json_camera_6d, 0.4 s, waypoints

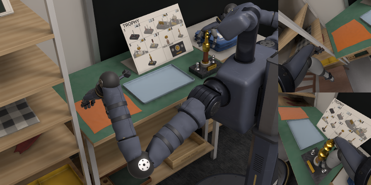R 368 -259 1981, -7 95 31, -93 -17 33, 55, tips 15 12 124, 23 81 125, 6 82 126, -10 41 66, -22 39 60. L -157 71 1463, 6 81 59, 71 38 -59, 96, tips 15 12 123, 21 -106 124, 4 -106 125, -13 -107 122, -28 -104 102. Base. Camera 1918, -6 -81 -59
{"right": {"position": [0.368, -0.259, 1.981], "rotation": [-0.363, 0.268, -0.892, -0.929, -0.174, 0.326], "gripper": 0.055, "thumb": [0.015, 0.012, 0.124], "index": [0.023, 0.081, 0.125], "middle": [0.006, 0.082, 0.126], "ring": [-0.010, 0.041, 0.066], "little": [-0.022, 0.039, 0.060]}, "left": {"position": [-0.157, 0.071, 1.463], "rotation": [0.703, -0.454, 0.548, 0.709, 0.381, -0.594], "gripper": 0.096, "thumb": [0.015, 0.012, 0.123], "index": [0.021, -0.106, 0.124], "middle": [0.004, -0.106, 0.125], "ring": [-0.013, -0.107, 0.122], "little": [-0.028, -0.104, 0.102]}, "base": [0.000, 0.000, 0.000]}

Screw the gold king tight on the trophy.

{"right": {"position": [0.366, -0.259, 1.980], "rotation": [0.368, 0.216, -0.905, -0.911, 0.277, -0.305], "gripper": 0.055, "thumb": [0.015, 0.012, 0.124], "index": [0.023, 0.081, 0.125], "middle": [0.006, 0.082, 0.125], "ring": [-0.010, 0.041, 0.066], "little": [-0.021, 0.039, 0.060]}, "left": {"position": [-0.157, 0.071, 1.463], "rotation": [0.703, -0.454, 0.548, 0.709, 0.380, -0.594], "gripper": 0.096, "thumb": [0.015, 0.012, 0.123], "index": [0.021, -0.106, 0.124], "middle": [0.004, -0.106, 0.125], "ring": [-0.013, -0.107, 0.122], "little": [-0.028, -0.104, 0.102]}, "base": [0.000, 0.000, 0.000]}
